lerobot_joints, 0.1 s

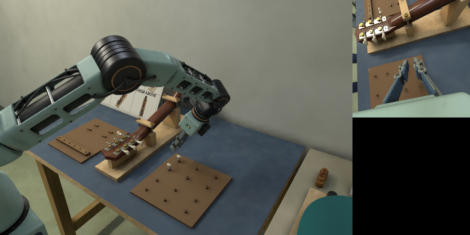R joints 31 57 25 71 9 66 -115, 606 -38 84, -5 52 -85, 99 10 0, 18. Torso joints 404. Base. Camera -5 -602 672, 64 59 -50, 67 -74 -2
{"j1.pos": 31.0, "j2.pos": 57.3, "j3.pos": 24.7, "j4.pos": 71.0, "j5.pos": 9.3, "j6.pos": 66.2, "j7.pos": -115.4, "grip.pos": 13, "t1.pos": 404.4, "forward.pos": 0.0, "left.pos": 0.0, "turn_left.pos": 0.0}

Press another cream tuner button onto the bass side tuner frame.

{"j1.pos": 33.6, "j2.pos": 64.8, "j3.pos": 26.1, "j4.pos": 63.8, "j5.pos": 10.9, "j6.pos": 70.5, "j7.pos": -119.4, "grip.pos": 13, "t1.pos": 404.5, "forward.pos": 0.0, "left.pos": 0.1, "turn_left.pos": 0.0}
